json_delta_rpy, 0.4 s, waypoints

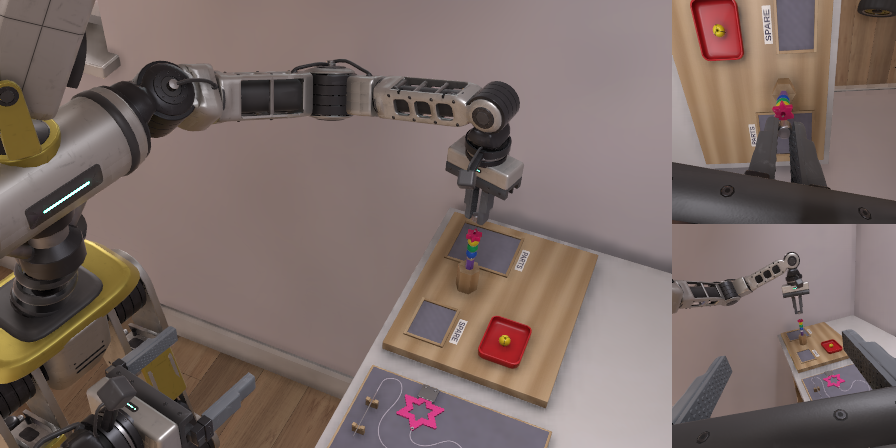R 398 -57 358, 0 100 -8, 100 1 5, 110. L 444 512 199, 0 0 -100, -100 8 0, 13. Base. Camera 872 -443 1118, -44 59 -68, 80 60 0

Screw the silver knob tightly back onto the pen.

{"right": {"position": {"x": 0.2, "y": 0.2, "z": 0.2}}, "left": {"position": {"x": 1.3, "y": -0.1, "z": -16.9}, "rotation": {"roll": 0.0, "pitch": 0.0, "yaw": -0.1}, "grip": 0.09}, "base": {"forward": -0.2, "left": 0.0, "turn_left": 0.0}}
